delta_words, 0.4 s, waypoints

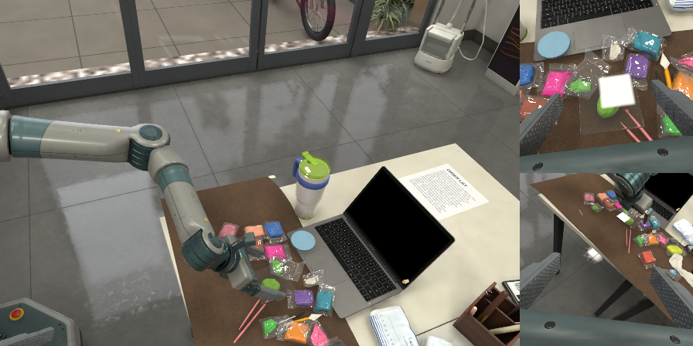R -277 736 288, 53 59 62, 83 -18 -53, 128. L 88 935 586, 62 74 26, 39 0 -92, 126. Camera 1016, 5 70 72, 100 -7 0

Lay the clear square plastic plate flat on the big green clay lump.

R right 0 tipaway 0 L left 38 up 52 near 15 tipaway 0
